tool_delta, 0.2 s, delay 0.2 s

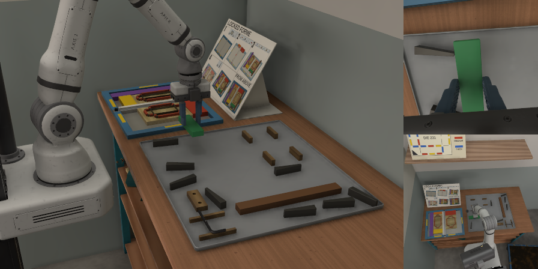R -37 595 1346, 0 100 -1, 94 0 35, 36. Base. Camera 692, 0 43 90, 100 1 0

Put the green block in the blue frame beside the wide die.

R595460500500501500494
